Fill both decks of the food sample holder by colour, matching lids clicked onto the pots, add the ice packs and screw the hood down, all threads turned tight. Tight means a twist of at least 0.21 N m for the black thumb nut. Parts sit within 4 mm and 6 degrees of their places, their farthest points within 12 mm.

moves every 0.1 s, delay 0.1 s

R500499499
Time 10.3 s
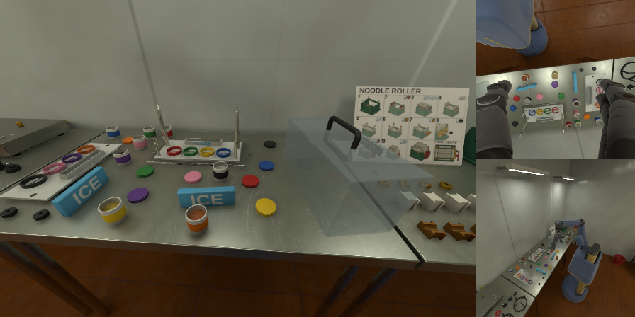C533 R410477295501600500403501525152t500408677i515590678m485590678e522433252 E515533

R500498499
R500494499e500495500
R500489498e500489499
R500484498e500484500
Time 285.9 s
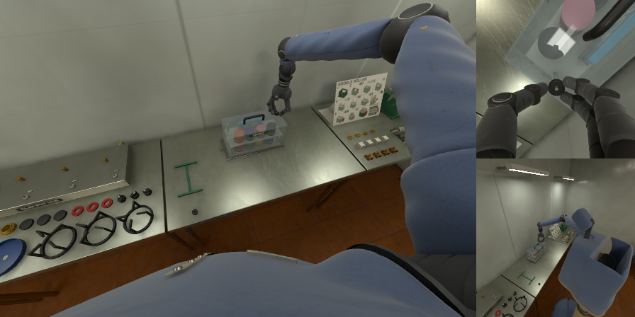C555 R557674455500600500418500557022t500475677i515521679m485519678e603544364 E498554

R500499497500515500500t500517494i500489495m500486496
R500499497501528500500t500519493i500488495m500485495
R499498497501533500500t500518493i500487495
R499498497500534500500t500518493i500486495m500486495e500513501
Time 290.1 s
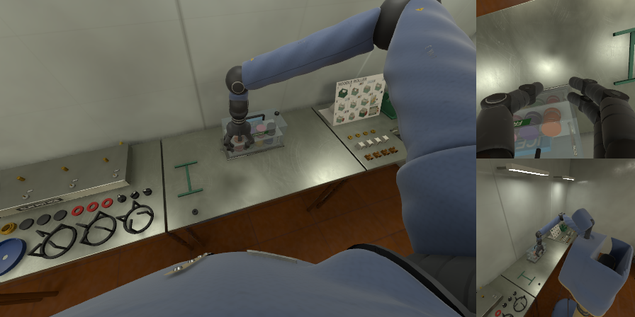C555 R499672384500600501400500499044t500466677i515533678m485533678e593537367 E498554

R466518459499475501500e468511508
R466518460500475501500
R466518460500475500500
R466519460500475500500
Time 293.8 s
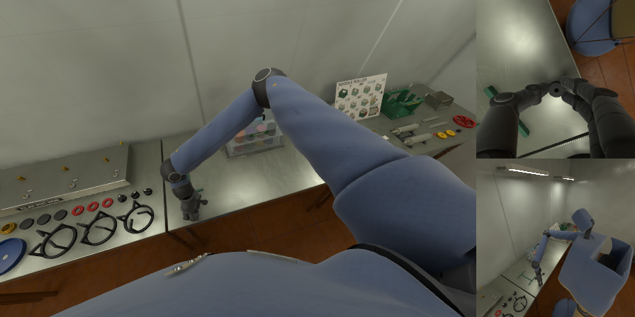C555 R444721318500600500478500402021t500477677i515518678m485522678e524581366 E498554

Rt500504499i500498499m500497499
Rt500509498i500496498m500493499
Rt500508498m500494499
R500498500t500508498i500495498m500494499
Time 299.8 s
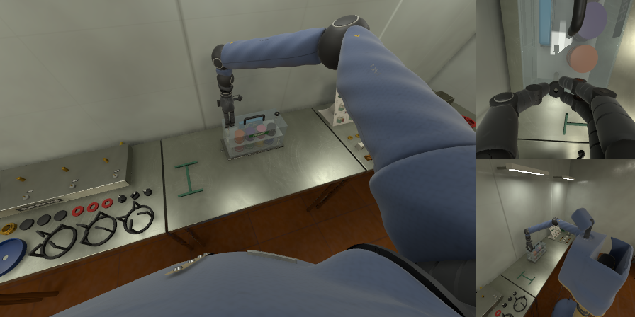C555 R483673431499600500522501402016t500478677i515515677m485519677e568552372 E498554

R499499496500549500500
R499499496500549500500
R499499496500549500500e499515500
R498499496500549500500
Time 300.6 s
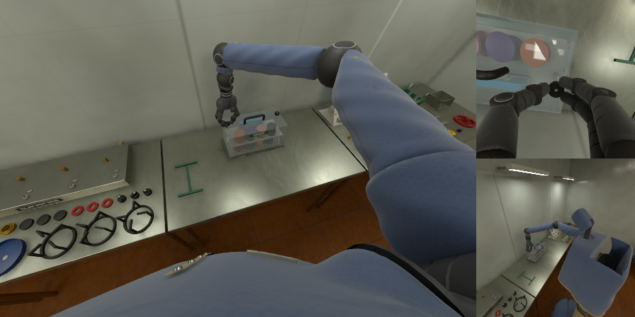C555 R483673430499600500405500470016t500478677i515515677m485519677e572565371 E498554

R497499497500549500500e495512500
R497499497500548500500
R497499498500547500500e493506501
R497499498500547500500e493504501
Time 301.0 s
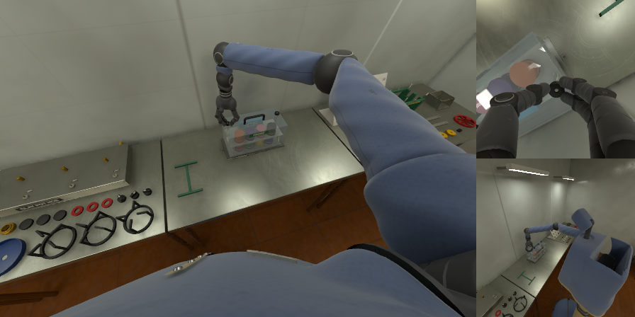C555 R483672430500600501409499542016t500479676i515515677m485520677e572570371 E498554

R497499498500547500500e493503501
R497499499500547500500e493502501
R497499499500547500500e494499501
R498499499500547500500e496502500
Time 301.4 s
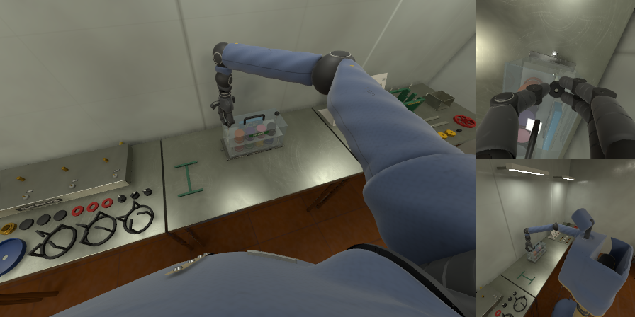C555 R482673430500600500459500591016t500479676i515515677m485520677e570571371 E498554

R498499499500536500500t500507498i500496499m500494498e496500500
R498498499500517500500t500499500i500499500m500499500e495496501
Rt500498500i500501500m500501500
Rt500497500i500503500m500502500
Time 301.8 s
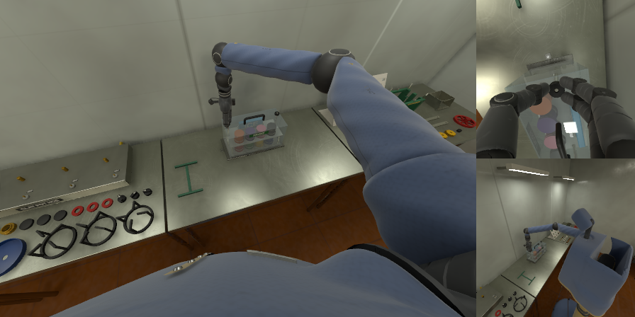C555 R482673431500600500499500600018t500478677i515516678m485521678e570570371 E498554

R499498499500500500500t500497500i500504500m500503500
Rt500493500i500511500m500508500
Rt500495500i500510500m500509500
Rm500505500e496498501
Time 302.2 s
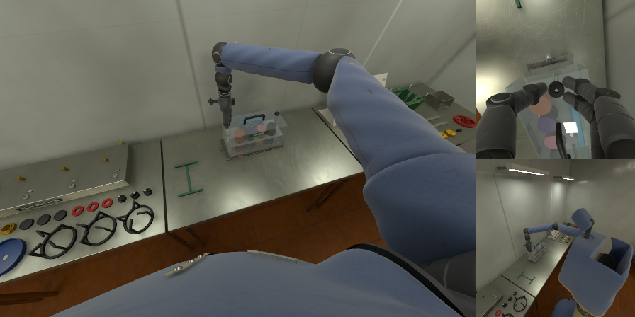C555 R482673431500600500499500600030t500472677i515523678m485526678e570570371 E498554

R499498498m500501500e497493501
R500497498500491500500e498489501
R501498498500471500500m500499500
R502498498500456500500m500499500
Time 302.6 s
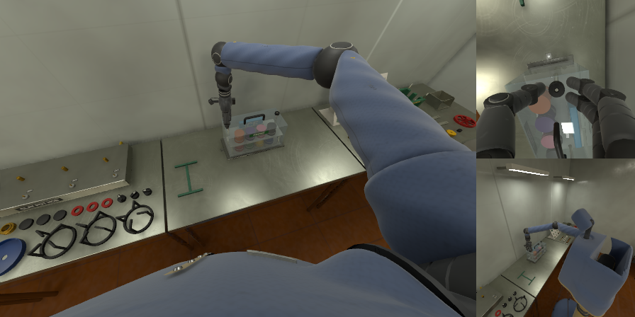C555 R482672430500600500488500599036t500471677i515528678m485529678e570566371 E498554

R502499498500452500500
R501499499500452500500e496486501
R499499500500451500500
R499498499500451500500
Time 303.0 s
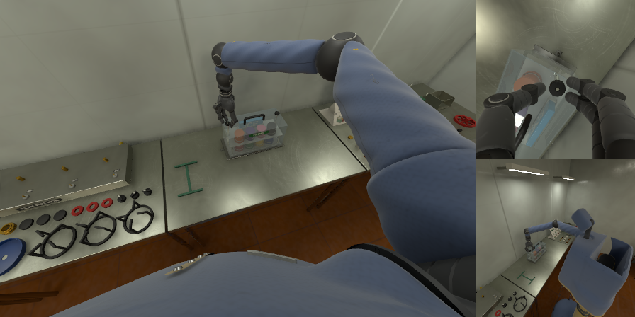C555 R483672431500600500425500566036t500471677i515528678m485529678e570560372 E498554

R499499499500451500500
R499498500500450500500e492486501
R499499499500451500500
R499498500500450500500e492483501
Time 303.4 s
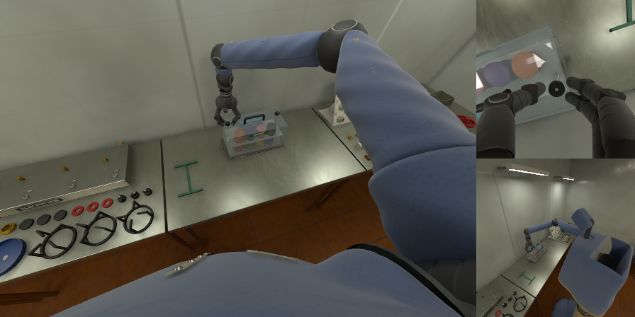C555 R483673431500600500400500498036t500471677i515528678m485529678e568554372 E498554

R499499499500450500500
R498497500500449500500
R498499499500449500500e488485500
R498498500500449500500
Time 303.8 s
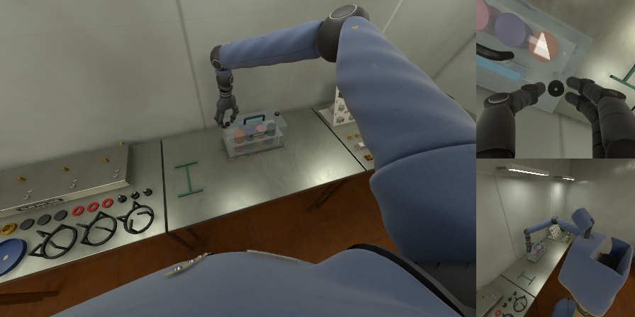C555 R483673431500600500429500429036t500471677i515528678m485529678e565547372 E498554

R498498499500449500500e485483499
R498499499500448500500
R498498499500447501500e485482498
R498498499500447501500
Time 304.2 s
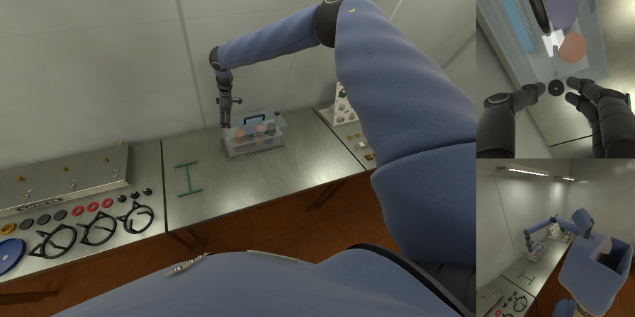C555 R483673431500600500489500401036t500470677i515528678m485529678e560537371 E498554

R498499498501447500500
R498499498501447500500
R497498498500446500500e478482496
R498498498500444500500
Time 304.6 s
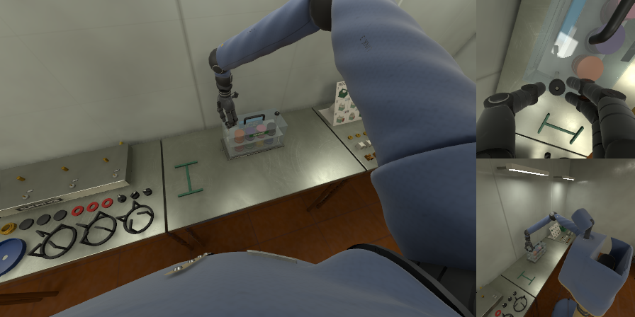C555 R482673431500600500572500430036t500470677i515528678m485529678e554528370 E498554

R498498498500444500500
R499498497500445500500e477483494
R499499497500445501500t500501499
R500498498500449501500t500505498i500497499m500497499e485491496
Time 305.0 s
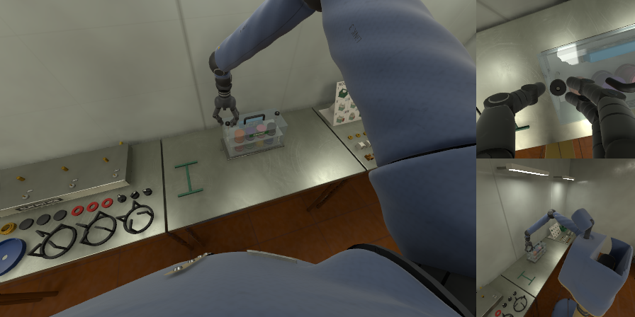C555 R482673431500600500600500507035t500471677i515528678m485529678e545518367 E498554

R500499498500452500500t500504500i500496500m500496500e493500499
R500499498501453500500t500499500i500500501m500500501e498504501
R500500498500453500500t500503500i500497500m500497500e500505501
R500499498500460500500t500504500i500496500m500496500e500506502
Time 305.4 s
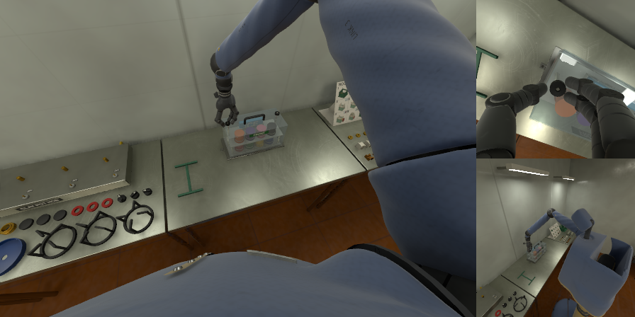C555 R482673431500600500569500572031t500473676i515526678m485527678e541514366 E498554

R499499498500478500500t500504501i500495500m500495500e503509503
Rt500503501i500496500m500496500
Rt500504500i500495500m500501500e505512504
Rt500505500i500501500m500501500
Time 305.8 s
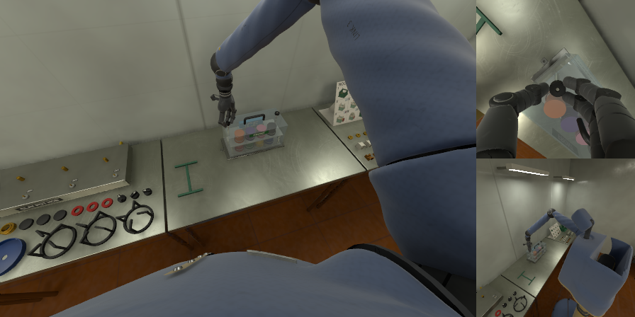C555 R482673430500600500546500589022t500478677i515522678m485523678e543515366 E498554

Rt500502499i500499499m500498499e505512504
R498500499500508500500t500506497i500494498m500492498e511519506
R498500499500528500500t500508496i500492497m500491497
R499499499500545500500t500508497i500492498m500490497
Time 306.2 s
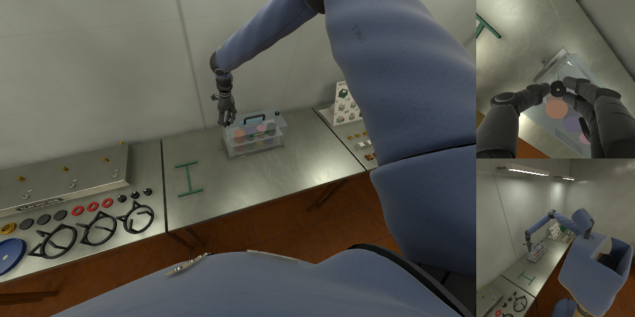C555 R482673430500600500555500583019t500480676i515521678m485523678e547519368 E498554

R499499499500552500500t500509497m500490497
R499499499500553499500t500511496i500491497m500490497
R499499499500553499500t500513495i500491497m500489497
R499499499500554500500
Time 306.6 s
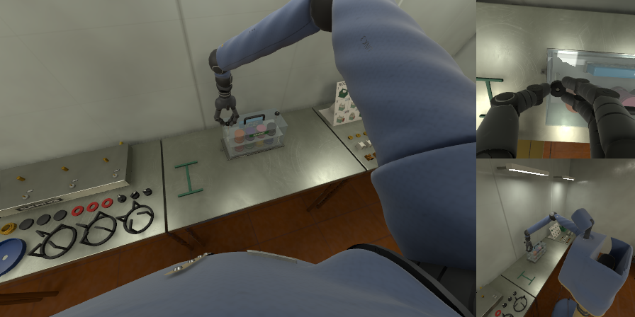C555 R482673431500600500598500521017t500481676i515520677m485521677e555528370 E498554

R500499498500554500500i500490497
R500499498500554500500
R500499498500552500500
R499499498499547500500
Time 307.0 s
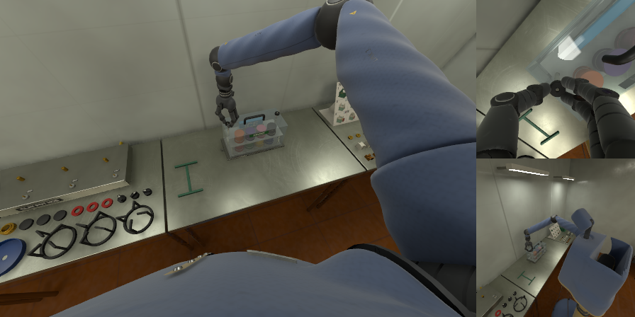C555 R482673431500600500583500444017t500480676i515519677m485520678e562539371 E498554

R499499497499543500500e501517501
R499499497500544499500
R499499497500548499500e500516501
R499499497500551500500
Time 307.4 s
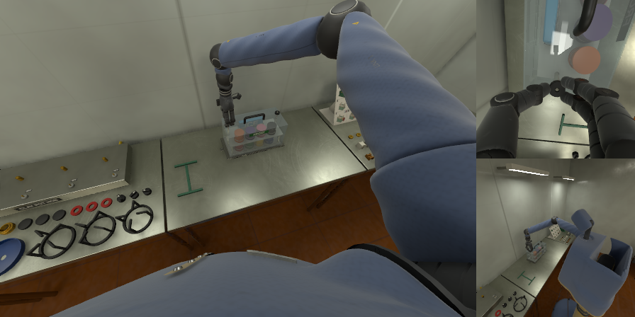C555 R482672431500600500528500404017t500480676i515518677m485520677e565545371 E498554

R499499497500551500500
R499499497500551500500
R499499497500550500500
R499499497499549500500e499519501
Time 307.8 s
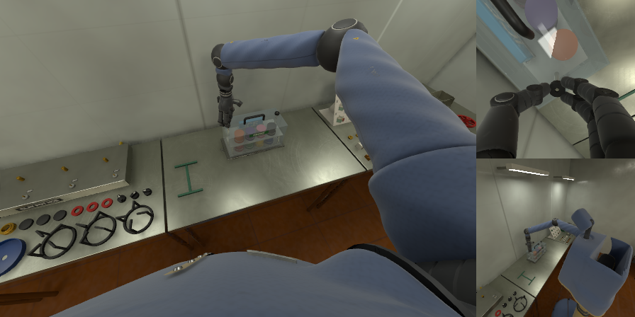C555 R483673431500600500453500412017t500480676i515518677m485520678e568553372 E498554

R498499497499549500500
R498499497500549500500
R498499497500549500500e500515499
R498500497500549500500
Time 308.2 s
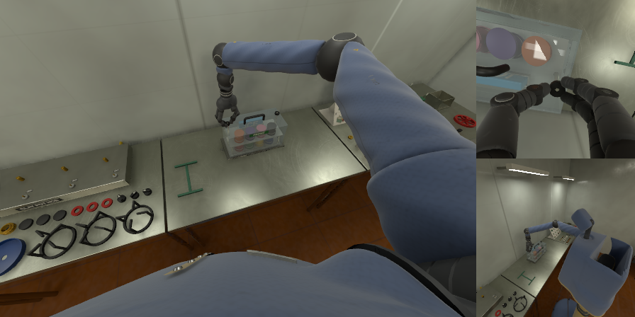C555 R483673431499600500406500467017t500480676i515518677m485520678e570561371 E498554

R498500497500549499500
R498499497500550499500
R498499497500549500500
R498500497500548500500
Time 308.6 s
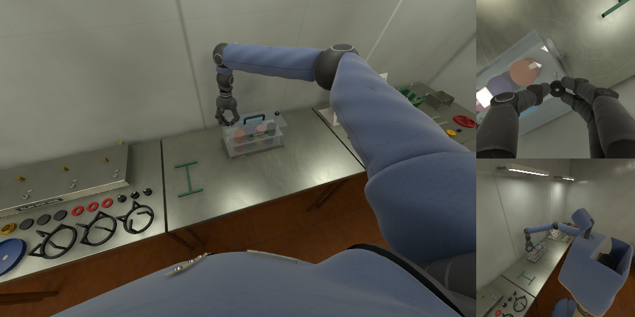C555 R483673431500600500408500539017t500480676i515518677m485520678e571567371 E498554

R498500497500548500500e497512499
R497499498500548500500e495507500
R497499498500548500500e496504500
R498500498500547500500e495502501
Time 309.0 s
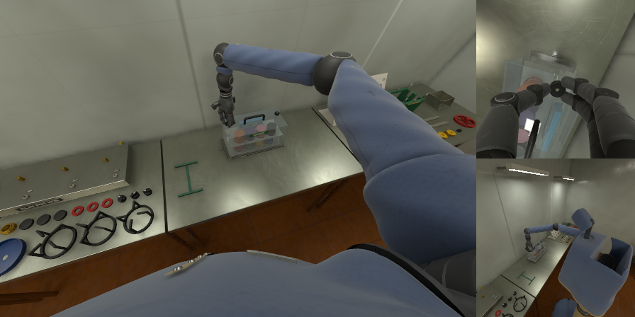C555 R483673430500600500457500590017t500480676i515519677m485520678e571572371 E498554

R498499498500538499500t500507497i500495498m500495498e495499500
R499498498500520499500t500501500i500499500m500499500e495495501
R499498499500505500500t500498500i500501500m500501500
Rt500497500i500502500m500502500
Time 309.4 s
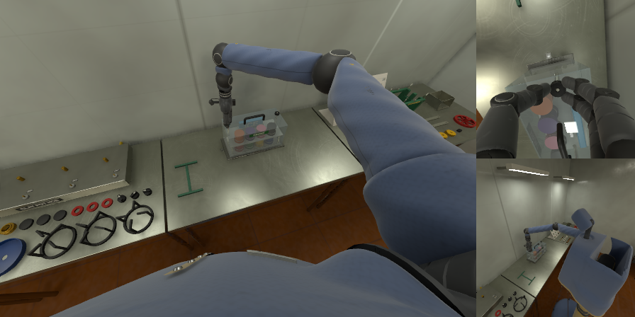C555 R482673430500600500500500600019t500480676i515520678m485521678e570570371 E498554

Rt500496500i500503500m500503500
Rt500493500i500507500m500507500
Ri500508500m500507500
Rt500495500i500506500m500504500e496495501
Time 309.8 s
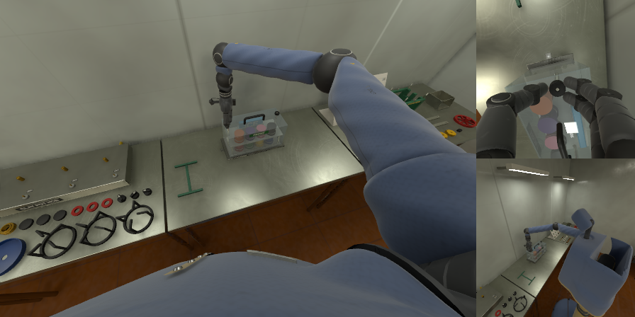C555 R482673430500600500500500600029t500474676i515525678m485526678e571570371 E498554

R499498498
R499497498500491500500e497491501
R500498498500471500500
R500498499500456500500
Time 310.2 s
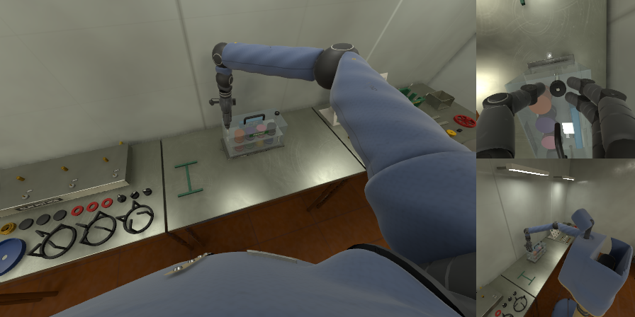C555 R482673430500600500488500599036t500470676i515529678m485529678e571567371 E498554

R500499500500452500500
R500499500500452500500e496487500
R500498500500451500500
R500497500500450500500
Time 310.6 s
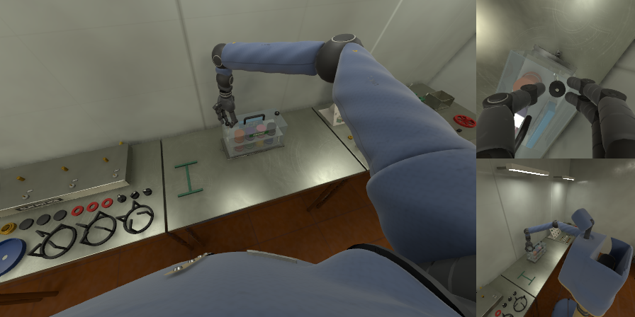C555 R483673430500600500425500567036t500470676i515529678m485529678e570562371 E498554

R499499499500450500500e493487501
R499498499500451500500
R499498499500452500500e492484501
R498498500500450501500
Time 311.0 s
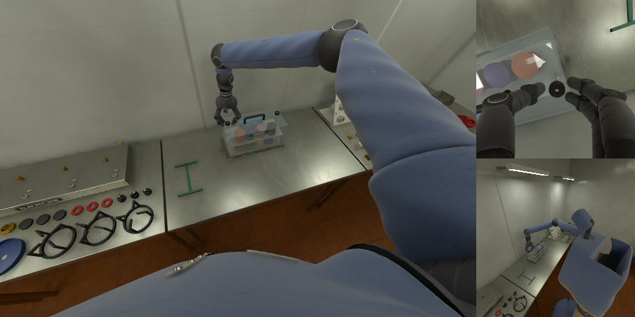C555 R483672431500600500400500498036t500470676i515529678m485529678e568554372 E498554

R498499500500450500500
R498499500500449500500
R498498500500449500500e487483500
R499498499500448500500
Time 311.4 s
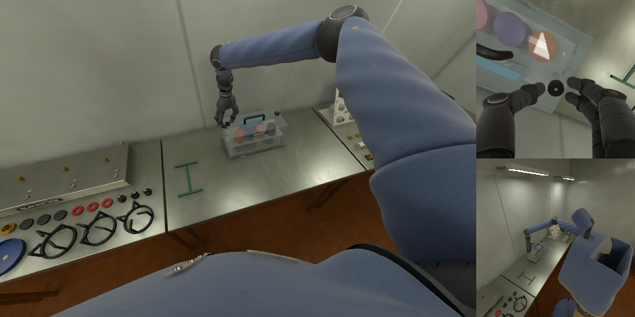C555 R483673431500600499429500429036t500470676i515529678m485529678e565547372 E498554

R498498499501449500500
R498499499501449501500e488482498
R498498499500448500500
R498498498500447500500
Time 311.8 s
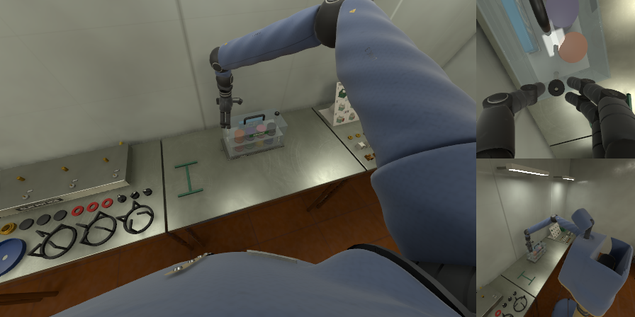C555 R483673431500600500500500400036t500470676i515529678m485529678e561537371 E498554

R497498498500447500500
R498499498500446500500e481482497
R498498498500446500500
R499498498500445500500
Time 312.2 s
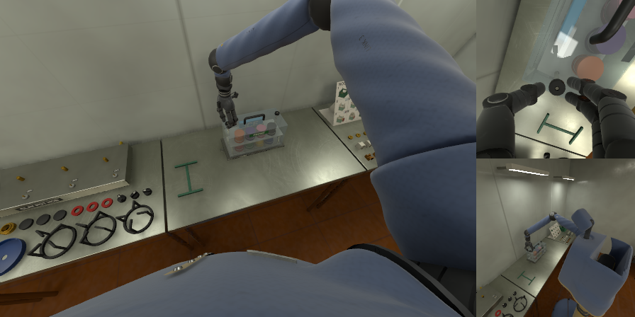C555 R482673431500600500572500431036t500470676i515529678m485529678e554528370 E498554

R498498497500444501500e478482495
R499498498500444501500
R499499498501446500500
R499499498501449500500t500504499i500496499m500496499e484492496
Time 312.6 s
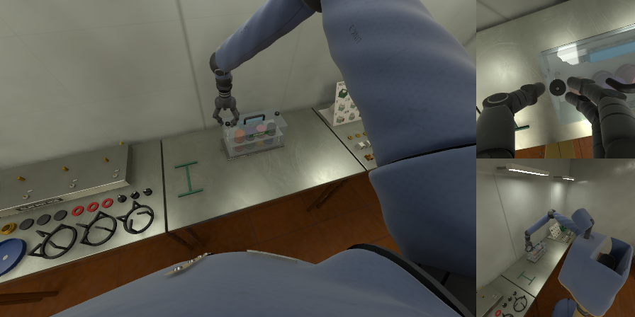C555 R482673431500600500600500507036t500470676i515529678m485529678e545518367 E498554

R499498498500452500500t500504500i500495500m500495500e493500499
R500498498500453500500e499504501
R500499498500453500500t500501500i500499500m500499500e500505501
R500499498500460500500t500500501i500499500m500499500e500507502
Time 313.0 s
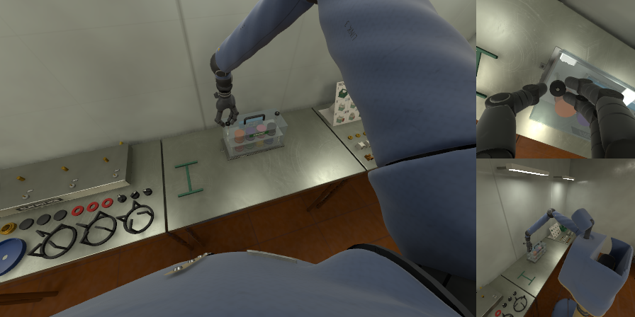C555 R482673431500600500575500566029t500474676i515525678m485525678e542515366 E498554

R499500498500479500500t500504500i500496500m500495500
R499500498500494500500m500496500e504511504
R499499498t500505500i500496500m500496500e507512504
Rt500504500i500501500m500501500e507512504
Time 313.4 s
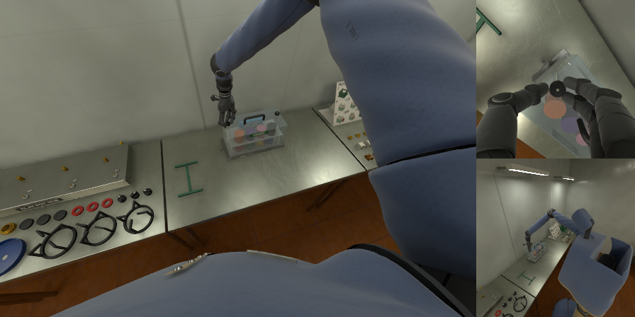C555 R482673430500600500546500589023t500477676i515522678m485523678e543516366 E498554

Rt500501500i500501500
R498499499500508500500t500504499i500496499m500495499e511517505
R498500499500528500500t500509496i500491497m500490497
R499500500500545500500t500513494i500488496m500486495
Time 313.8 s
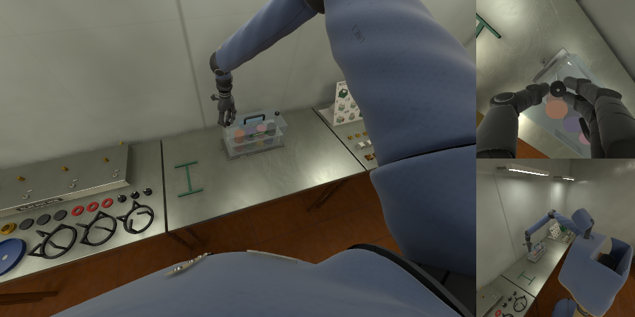C555 R482673430500600500555500583021t500479676i515522678m485524678e547519368 E498554

R499499499500552500500t500512495i500490497m500487496
R499499499500554500500m500487496
R499499499499554500500
R499499499499554500500t500512495
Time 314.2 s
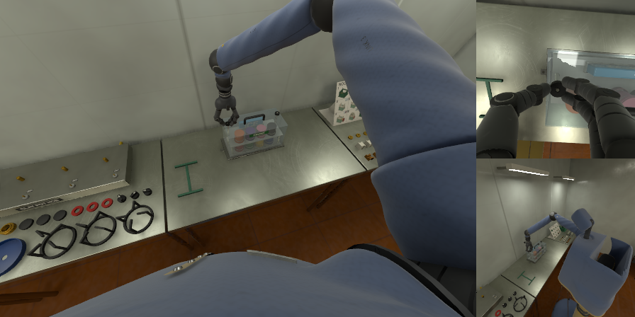C555 R482673431500600500598500521018t500480676i515520677m485522678e555529370 E498554

R499499498500554499500
R499499498500554499500
R499499498500551500500
R499499497500547500500
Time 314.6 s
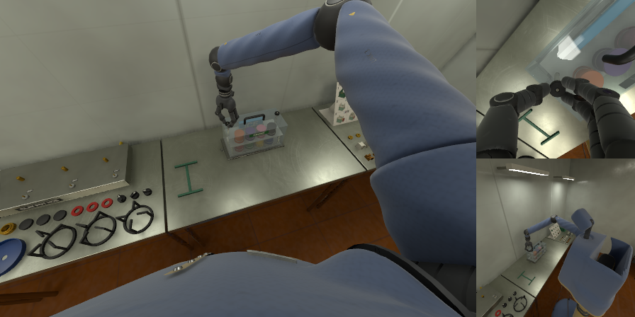C555 R482673431500600500583500444018t500480676i515519677m485521678e561539371 E498554

R499499497500544500500e503516501
R499499498500544500500e500513501
R499499497500548500500
R499499497500551500500
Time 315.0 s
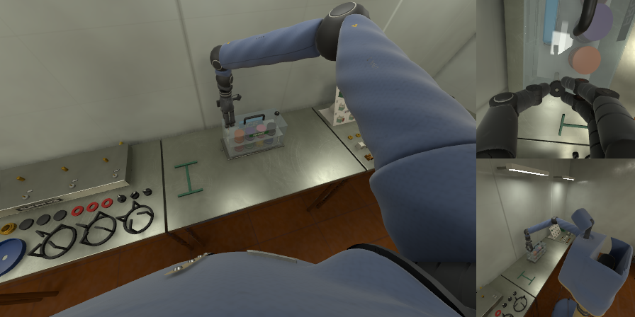C555 R482674431500600500529500404018t500479676i515519677m485520678e565547372 E498554

R499499497499552500500e502520501
R499499497499551500500
R499499497500550499500
R499499497500550499500
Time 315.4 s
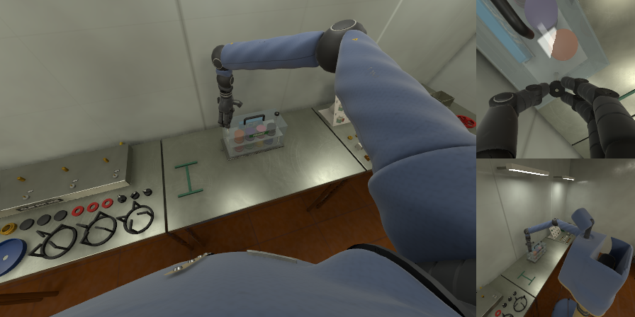C555 R483674431499600500454500411018t500479676i515518677m485520678e568554372 E498554

R499499497500549500500
R499499497500549500500
R499499497500550500500e500515499
R498499497500550500500
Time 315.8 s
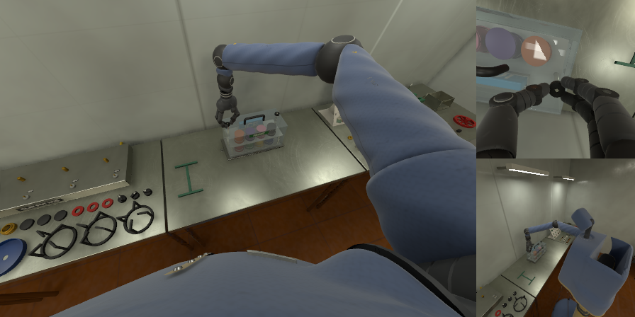C555 R483674431500600500406500466018t500479676i515518677m485520678e570562371 E498554

R498499497500549500500
R498499497500549500500
R498499497500549499500
R498499497500549500500e496513500
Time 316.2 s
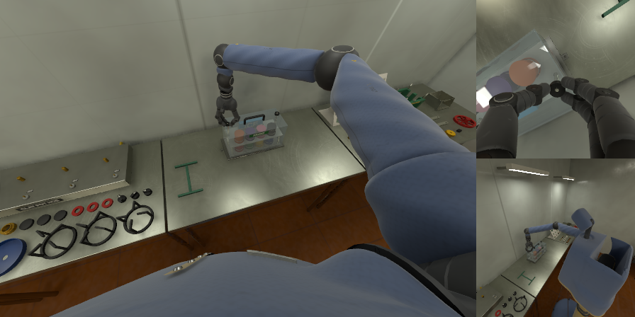C555 R483674431500600500408500539018t500479675i515519677m485520678e571568371 E498554

R498499497500548500500
R498499498500547500500e495508500
R498499498500547500500e494502501
R498499498500547500500e496502500
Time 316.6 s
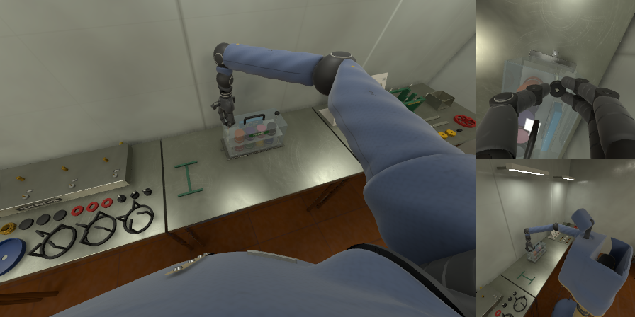C555 R483673430500600500457500590018t500480675i515519677m485521678e571572370 E498554

R498499498500538500500t500507498i500496499m500494498e495500501
R499498498500520500500t500501500i500499500m500499500
Rt500498500i500501500m500501500e497496501
Rt500497500i500502500m500502500
